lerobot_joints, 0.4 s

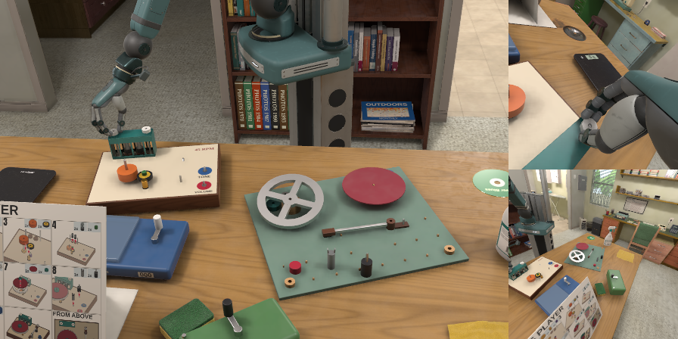R joints -14 33 116 -7 20, 595 165 132, 1 21 -98, 100 -2 1, 15, tips 12 31 124, 23 58 125, 8 64 125. Torso joints 624. Base. Camera 680 1597 924, -26 -78 -57, -93 36 -6
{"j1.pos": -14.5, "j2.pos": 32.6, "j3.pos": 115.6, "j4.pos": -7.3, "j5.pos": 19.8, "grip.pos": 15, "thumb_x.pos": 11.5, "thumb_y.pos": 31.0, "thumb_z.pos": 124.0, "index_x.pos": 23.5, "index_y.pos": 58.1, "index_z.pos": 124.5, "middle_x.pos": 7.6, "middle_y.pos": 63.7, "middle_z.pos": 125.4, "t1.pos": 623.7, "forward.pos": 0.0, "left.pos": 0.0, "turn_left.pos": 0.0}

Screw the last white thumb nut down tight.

{"j1.pos": -14.9, "j2.pos": 32.9, "j3.pos": 113.4, "j4.pos": -3.6, "j5.pos": 7.2, "grip.pos": 32, "thumb_x.pos": 14.3, "thumb_y.pos": 23.4, "thumb_z.pos": 124.1, "index_x.pos": 23.4, "index_y.pos": 69.8, "index_z.pos": 124.7, "middle_x.pos": 7.3, "middle_y.pos": 69.4, "middle_z.pos": 125.5, "t1.pos": 623.6, "forward.pos": 0.0, "left.pos": 0.0, "turn_left.pos": -0.1}
